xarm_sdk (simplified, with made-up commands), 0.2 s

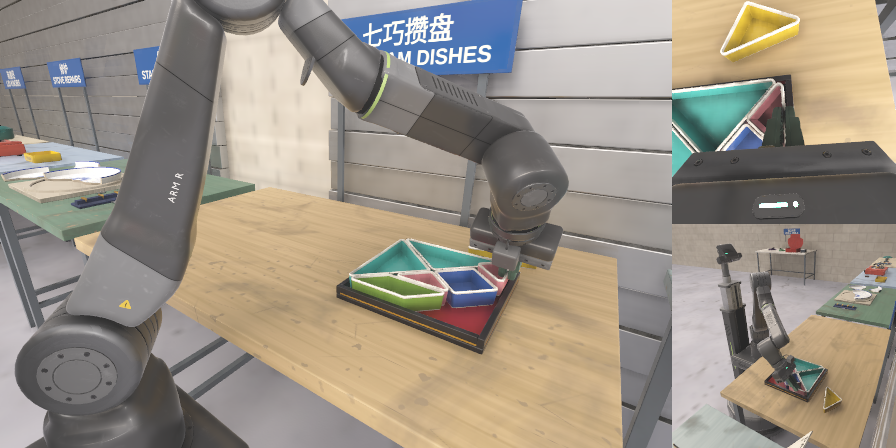R 540 -351 51, 58 7 -81, 1 -100 -8, 4. Base. Camera -52 -435 320, 76 56 -34, 60 -80 0
arm.set_servo_cartesian([540.2, -351.0, 50.7, -174.4, -35.0, -2.7])
arm.set_gripper_position(28)
base.move(0.0, 0.0, 0.0)

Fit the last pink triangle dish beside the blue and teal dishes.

arm.set_servo_cartesian([539.9, -351.0, 42.7, -174.4, -35.0, -2.8])
arm.set_gripper_position(2)
